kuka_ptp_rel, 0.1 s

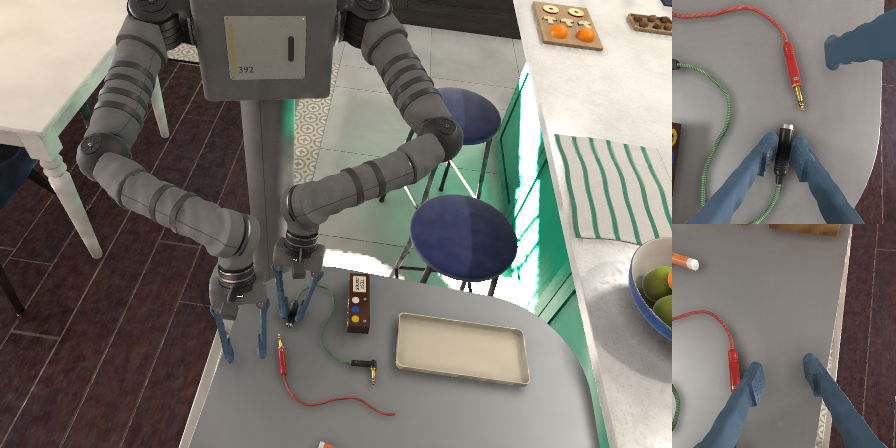R joints 71 19 -74 75 -157 93 24, 711 -82 46, 42 2 -91, 4 -100 0, 45. L joints 74 22 -88 92 -150 85 31, 619 17 18, 40 -13 -91, -32 -95 0, 15. Camera 1157 -32 946, -63 14 -76, 14 99 7

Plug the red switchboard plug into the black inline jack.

L: PTP_REL {A1 0.28, A2 0.07, A3 0.08, A4 0.21, A5 0.14, A6 0.29, A7 -0.08}
L: GRIP(0.3)
